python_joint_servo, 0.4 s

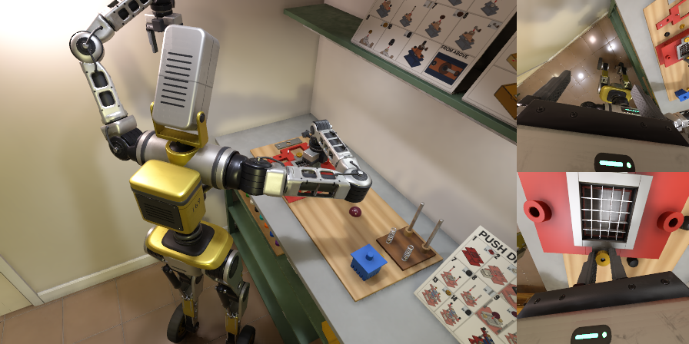R joints 65 68 -66 108 81 -93 -25, 410 -334 128, 0 0 -100, 88 -47 0, 23. L joints 168 25 -135 71 151 -115 31, 343 211 567, 0 0 -100, 0 -100 0, 110. Torso joints 477. Base. Camera -580 -469 987, 70 27 -66, 36 -93 0
right.servo_j([1.128, 1.193, -1.148, 1.879, 1.421, -1.626, -0.433])
right.gripper.move(0.023)
left.servo_j([2.929, 0.436, -2.352, 1.238, 2.634, -2.012, 0.549])
left.gripper.move(0.110)
torso.move(0.477)
base.move(0.000, 0.000, 0.000)

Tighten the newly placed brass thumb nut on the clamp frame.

right.servo_j([1.122, 1.192, -1.142, 1.886, 1.418, -1.629, 0.544])
right.gripper.move(0.000)
left.servo_j([2.930, 0.436, -2.352, 1.237, 2.634, -2.013, 0.548])
